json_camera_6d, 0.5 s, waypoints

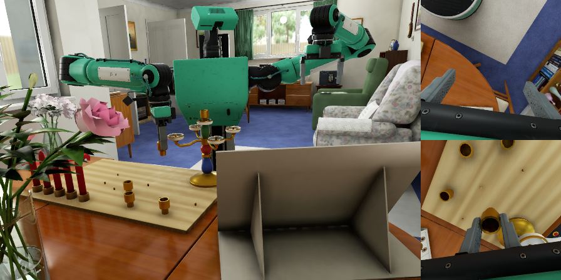R -147 12 917, 5 97 25, -31 -23 92, 29. L 384 -206 1024, 4 96 26, 99 -2 -11, 110. Base. Camera 427, -5 -96 -26
{"right": {"position": [-0.147, 0.012, 0.917], "rotation": [-0.950, 0.123, -0.287, -0.308, -0.227, 0.924], "gripper": 0.029}, "left": {"position": [0.384, -0.206, 1.024], "rotation": [0.101, -0.264, 0.959, 0.994, -0.015, -0.109], "gripper": 0.110}, "base": [0.000, 0.000, 0.000]}

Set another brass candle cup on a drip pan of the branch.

{"right": {"position": [-0.131, -0.071, 0.940], "rotation": [-0.598, 0.235, -0.766, -0.800, -0.121, 0.587], "gripper": 0.017}, "left": {"position": [0.383, -0.206, 1.024], "rotation": [0.101, -0.264, 0.959, 0.994, -0.015, -0.109], "gripper": 0.110}, "base": [0.000, 0.000, 0.000]}
